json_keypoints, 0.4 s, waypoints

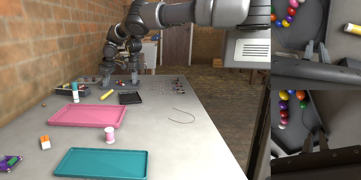R 584 -119 17, 0 0 -100, 7 -100 0, 16. L 710 7 22, 27 -12 -96, -3 99 -13, 16. Base. Camera 173 873 331, 36 -87 -33, -93 -37 -2
{"right": {"points": [583.9, -119.1, 137.1, 582.5, -101.4, 17.1, 584.9, -137.3, 17.1]}, "left": {"points": [677.4, 20.4, 137.2, 709.2, 24.4, 20.1, 710.4, -11.3, 24.8]}, "base": [0.0, 0.0, 0.000]}

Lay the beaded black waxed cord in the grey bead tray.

{"right": {"points": [576.7, -123.9, 191.1, 573.9, -86.2, 71.0, 579.2, -162.0, 71.2]}, "left": {"points": [677.6, 24.7, 188.8, 708.7, 48.5, 69.2, 711.3, -26.8, 79.0]}, "base": [0.1, 0.0, 0.000]}
